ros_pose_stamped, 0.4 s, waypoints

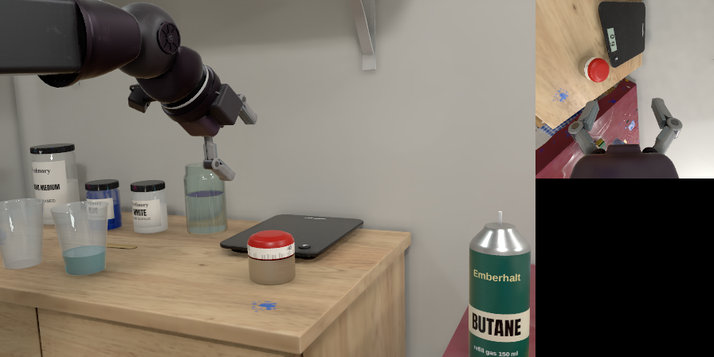R 809 593 181, 60 47 -64, 50 40 77, 70. Camera 619 -129 264, 29 94 -16, 95 -30 -5
pose: {position: {x: 0.8094, y: 0.5930, z: 0.1813}, orientation: {x: 0.395, y: 0.816, z: 0.378, w: 0.187}}
gripper: {position: 0.0698}

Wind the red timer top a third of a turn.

pose: {position: {x: 0.8090, y: 0.5929, z: 0.1163}, orientation: {x: 0.393, y: 0.813, z: 0.386, w: 0.191}}
